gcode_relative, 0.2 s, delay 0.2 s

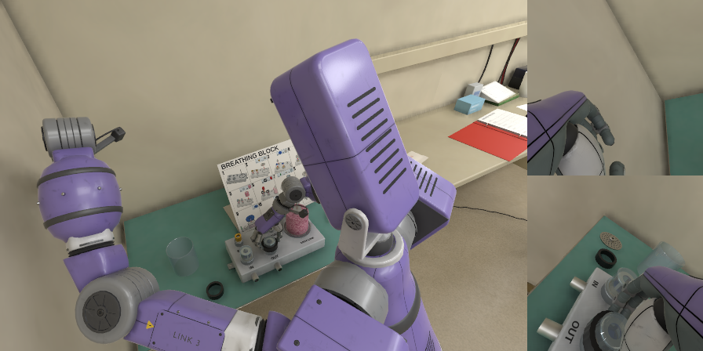R 368 -181 92, -1 -1 -100, 58 82 -1, 51, tips 15 12 125, 24 79 125, 6 78 125, -10 43 56. L 599 176 485, 0 0 -100, -100 1 0, 12, tips 17 -28 106, 17 -66 108, 6 -43 74, -10 -41 66. Base. Camera -41 357 910, 48 -63 -61, -82 -56 -7

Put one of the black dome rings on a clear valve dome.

T1 G91 G1 X0.0 Y0.0 Z-0.5 A-0.2 B-0.1 C0.0 S36.5
T1 M100 (thumb) 1.6 0.0 0.2
